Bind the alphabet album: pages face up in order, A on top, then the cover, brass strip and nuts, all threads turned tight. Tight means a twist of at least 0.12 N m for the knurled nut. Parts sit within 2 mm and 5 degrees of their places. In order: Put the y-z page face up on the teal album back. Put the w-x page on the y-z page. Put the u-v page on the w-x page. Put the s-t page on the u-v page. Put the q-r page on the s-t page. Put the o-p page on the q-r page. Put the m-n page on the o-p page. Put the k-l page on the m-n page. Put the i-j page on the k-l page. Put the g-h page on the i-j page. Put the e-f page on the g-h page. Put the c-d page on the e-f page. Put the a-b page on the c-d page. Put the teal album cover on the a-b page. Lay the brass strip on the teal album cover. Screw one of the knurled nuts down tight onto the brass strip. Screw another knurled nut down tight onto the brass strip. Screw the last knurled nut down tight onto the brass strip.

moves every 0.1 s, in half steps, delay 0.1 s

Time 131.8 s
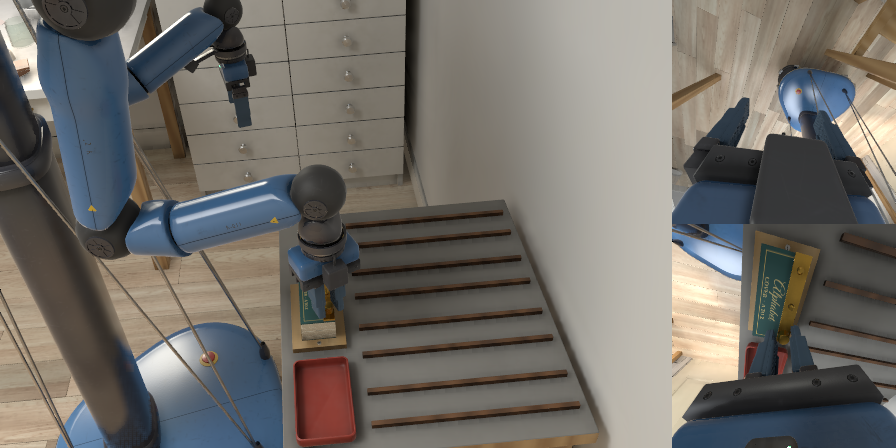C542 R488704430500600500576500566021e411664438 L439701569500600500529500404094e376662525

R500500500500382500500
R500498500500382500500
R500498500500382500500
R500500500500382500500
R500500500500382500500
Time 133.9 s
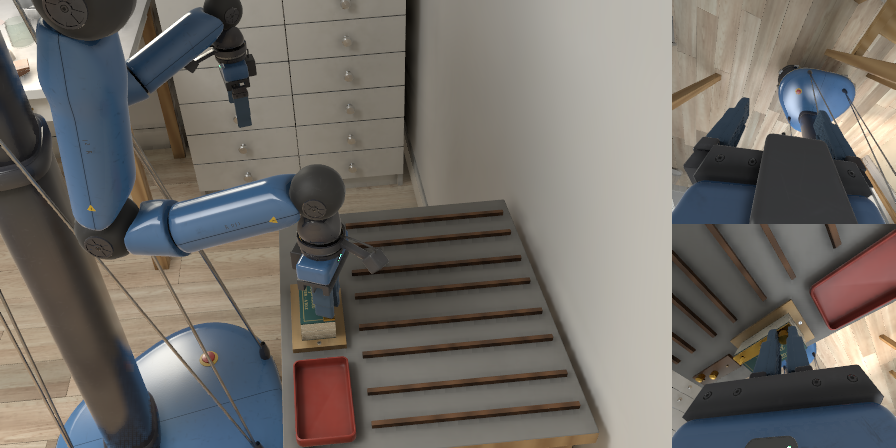C542 R488705430500600500468500405014e410664438 L439701569500600500529500404094e376662525

R500498500500550500500
R500498500500594500500
R500498500500614500500
R500500500500618500500
R500498500500620500500
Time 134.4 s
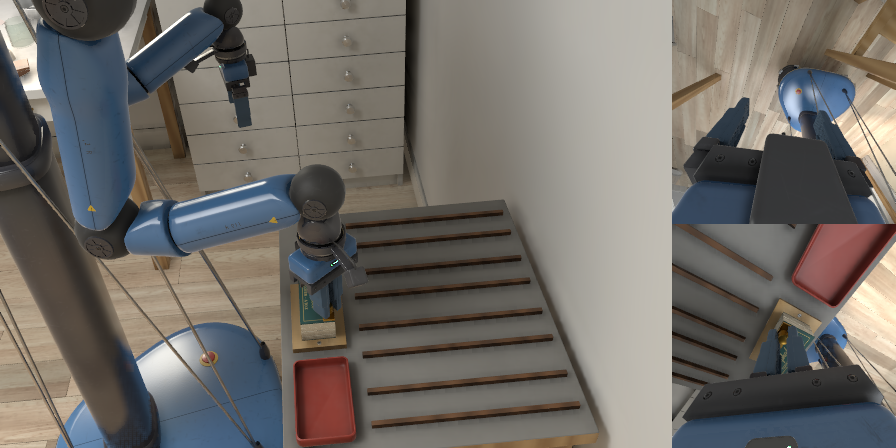C542 R488705430500600500414500448014e410664438 L439701569500600500529500404094e376662525

R500498500500620500500
R502500499500618500500
R500500500500618500500
R500498500500618500500
R500498500500618500500
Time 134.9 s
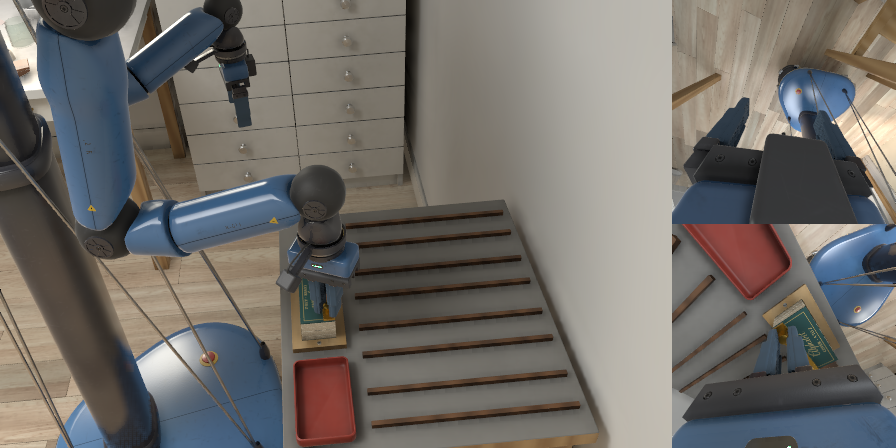C542 R488705430500600500416500555014e410664438 L439701569500600500529500404094e376662525

R500498500500618500500
R500498500500620500500
R500498500500620500500
R500498500500618500500
R500500500500618500500
